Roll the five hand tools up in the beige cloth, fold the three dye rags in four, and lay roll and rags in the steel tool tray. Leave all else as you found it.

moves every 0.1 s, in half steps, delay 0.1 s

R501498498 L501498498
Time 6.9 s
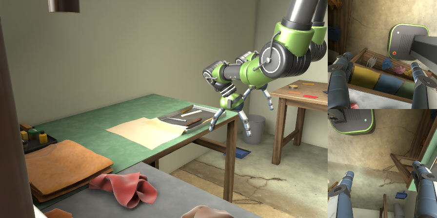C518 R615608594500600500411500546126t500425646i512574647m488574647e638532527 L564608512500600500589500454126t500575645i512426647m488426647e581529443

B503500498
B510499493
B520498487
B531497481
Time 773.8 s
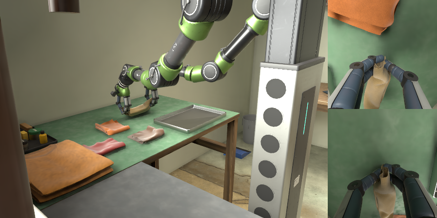C518 R479622658500600500569500428001t500493646i512511647m488511648e561563593 L443622622500600500422500562000t500508646i512496646m488493648e500556536

R533472494498506499500 L533470494
R535472495498506499500 L536472493
R535472495500506500500 L536472493500502500500
R538478494500506500500 L539478493
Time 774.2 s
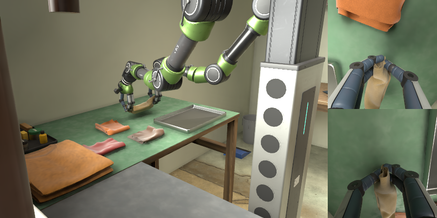C518 R484618657500600500567500426000t500493646i512511647m488511648e565566591 L448618621500600500422500563000t500508646i512496646m488493648e503560533

R539482496500506500500 L540482491
R542488495 L542488492500502500500
R542492495500504500500 L544492492
R543496493500506500500 L545494495500502500500
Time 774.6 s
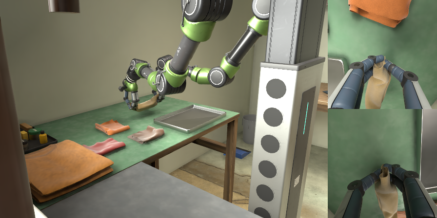C518 R491615657500600500564500423000t500493646i512511647m488511648e569569589 L455615620500600500423500563000t500508646i512496646m488493648e507563531

R545496495 L546496493500502500500
R545496495500506500500 L546496493
R544494496 L546496493500502500500
R545496495498506499500 L543496493
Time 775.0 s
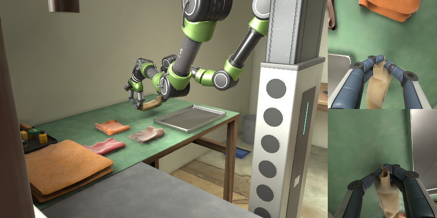C518 R498615656500600500562500422000t500493646i512511647m488511648e574572587 L462615619500600500423500564000t500508646i512496646m488493648e510566529

R542494495 L545496495500502500500
R545496495500506500500 L544496492
R545496495500506500500 L546496493500502500500
R545496495 L546494493
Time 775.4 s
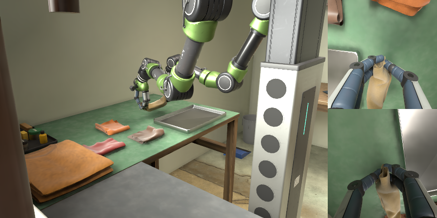C518 R505614656500600499560500420000t500493646i512511647m488511648e579575585 L469614619500600500424500565000t500508646i512496646m488493648e514568526

R543494493501506498500 L544496492500502500500
R543496493 L543496493
R545496495500506500500 L543496493500502500500
R544496496500506500500 L543496493
